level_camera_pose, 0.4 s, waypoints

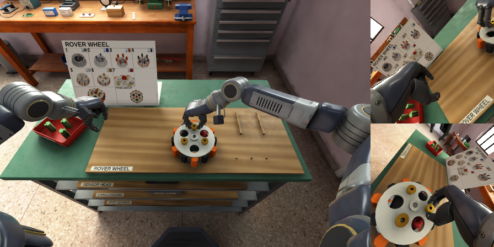R 37 543 411, 0 100 0, -96 0 29, 17, tips 15 30 124, 24 64 125, 6 62 125, -10 42 56, -22 42 51. L -294 465 365, -1 100 0, -27 0 -96, 23, tips 15 -20 125, 15 -73 126, 7 -44 74, -10 -40 66, -21 -39 60. Base. Head 0 52. Camera 639, 0 79 61, 100 0 0
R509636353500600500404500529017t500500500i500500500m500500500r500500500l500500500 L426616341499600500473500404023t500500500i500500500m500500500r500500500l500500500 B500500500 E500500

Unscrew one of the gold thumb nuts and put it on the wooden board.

R509636352500600500410500457003t502523492i498490497m500491496l501500501 L426616341500600500473500404023m500501500l501500500
